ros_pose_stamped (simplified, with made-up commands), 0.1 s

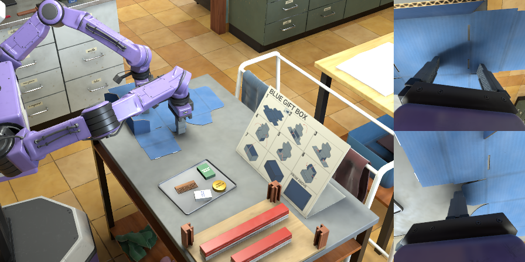R 624 -138 23, 0 -1 -100, -9 100 -1, 0. L 550 76 15, 1 0 -100, 16 99 0, 90. Base. Camera 204 -1449 1140, 27 73 -63, 94 -35 -1
right_pose: {position: {x: 0.6243, y: -0.1376, z: 0.0230}, orientation: {x: 0.044, y: -0.999, z: 0.003, w: 0.000}}
right_gripper: {position: 0.0000}
left_pose: {position: {x: 0.5497, y: 0.0760, z: 0.0147}, orientation: {x: 0.081, y: 0.997, z: -0.001, w: 0.005}}
left_gripper: {position: 0.0900}
base: {forward: 0.0000, left: 0.0000, turn_left: 0.000}

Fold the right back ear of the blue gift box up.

right_pose: {position: {x: 0.6270, y: -0.1366, z: 0.0269}, orientation: {x: 0.045, y: -0.999, z: -0.001, w: 0.003}}
left_pose: {position: {x: 0.5497, y: 0.0761, z: -0.0093}, orientation: {x: 0.090, y: 0.996, z: -0.002, w: 0.001}}
left_gripper: {position: 0.0903}
